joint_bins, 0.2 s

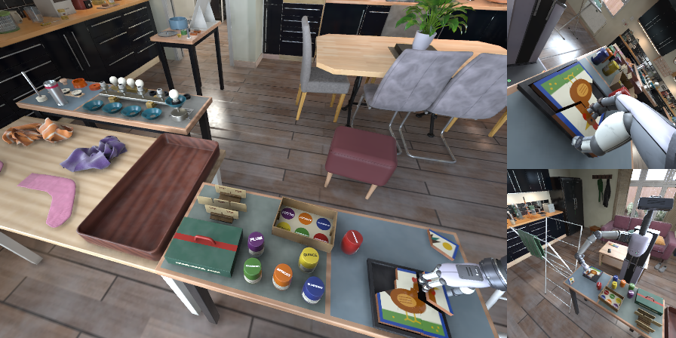R joints 105 43 17 59 1 -69 -130, 482 -320 888, 0 0 -100, -13 99 0, 40, tips 13 13 105, 20 66 105, 6 66 105, -9 36 47. Torso joints 835. Base. Camera 125 31 1510, 64 29 -71, 41 -91 0

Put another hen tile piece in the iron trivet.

125 128 129 126 129 128 127 79 128 128 128 128 128 128 128 128 128 128 128 128 128 128 128 128
